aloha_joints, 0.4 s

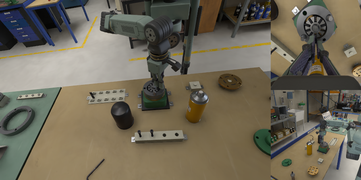R joints 67 115 -67 114 -57 98 -11, 611 -10 144, 0 0 -100, -91 42 0, 3. Torso joints 554. Base. Camera 1030 45 600, -61 -26 -75, -22 96 -15
[1.166, 2.014, -1.176, 1.984, -1.000, 1.717, -0.190, 0.02, 0.554, 0.000, 0.000, 0.000]

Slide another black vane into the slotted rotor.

[1.168, 2.003, -1.192, 2.003, -1.015, 1.701, -0.184, 0.00, 0.554, 0.000, 0.000, 0.000]
